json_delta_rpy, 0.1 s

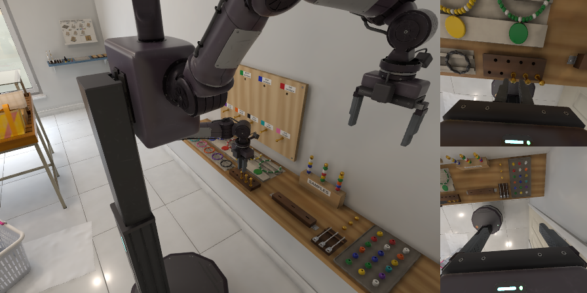R 370 -506 522, 0 0 -100, 0 -100 0, 110. L 419 32 79, 0 0 -100, 0 -100 0, 21. Base. Camera -214 -731 793, 48 71 -51, 82 -57 -2

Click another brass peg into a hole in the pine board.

{"left": {"position": {"x": 0.1, "y": -0.2, "z": -9.2}}}
